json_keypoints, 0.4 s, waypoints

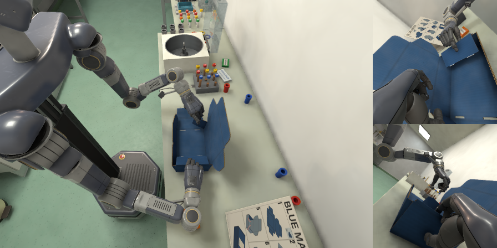R 491 -118 56, 3 68 -73, 2 73 68, 24, tips 15 20 124, 15 74 125, 6 44 74, -10 40 66, -22 39 59. L 510 101 113, 27 -10 -96, -47 85 -23, 27, tips 16 -18 106, 16 -76 108, 6 -44 75, -10 -41 66, -21 -39 60. Base. Camera 487 -425 838, -2 57 -82, 100 3 0
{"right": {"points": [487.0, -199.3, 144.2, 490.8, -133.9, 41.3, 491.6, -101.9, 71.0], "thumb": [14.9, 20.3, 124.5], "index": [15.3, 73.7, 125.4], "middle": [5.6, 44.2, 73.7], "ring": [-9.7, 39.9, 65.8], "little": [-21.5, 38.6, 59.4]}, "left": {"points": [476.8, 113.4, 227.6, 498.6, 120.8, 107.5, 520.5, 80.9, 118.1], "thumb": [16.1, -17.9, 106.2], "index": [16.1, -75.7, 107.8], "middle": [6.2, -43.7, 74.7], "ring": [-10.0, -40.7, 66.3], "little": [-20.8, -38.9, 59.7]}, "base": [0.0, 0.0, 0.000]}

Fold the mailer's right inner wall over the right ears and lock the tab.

{"right": {"points": [487.9, -195.6, 135.6, 489.4, -126.6, 36.3, 490.1, -104.9, 55.7], "thumb": [15.0, 20.2, 124.4], "index": [15.8, 64.5, 123.8], "middle": [5.8, 44.5, 76.0], "ring": [-9.7, 39.8, 65.8], "little": [-21.3, 38.6, 59.5]}, "left": {"points": [481.2, 159.4, 211.6, 510.3, 149.9, 93.3, 538.3, 117.4, 112.0], "thumb": [16.1, -17.0, 106.4], "index": [16.0, -75.8, 107.8], "middle": [6.2, -43.4, 74.3], "ring": [-10.1, -40.8, 65.8], "little": [-20.9, -39.0, 60.0]}, "base": [-0.1, 0.1, 0.000]}
